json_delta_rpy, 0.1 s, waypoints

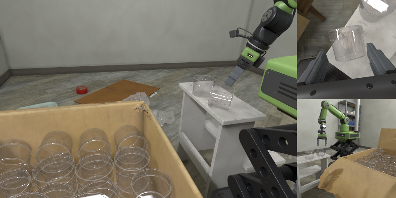R 398 16 628, 28 29 -92, 70 -71 -1, 78. Camera -202 507 859, 87 -25 -42, -26 -96 3

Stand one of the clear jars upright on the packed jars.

{"arm": {"position": {"x": 10.7, "y": 10.9, "z": 1.1}, "rotation": {"roll": -10.5, "pitch": 9.5, "yaw": -0.9}, "grip": 1.00}}
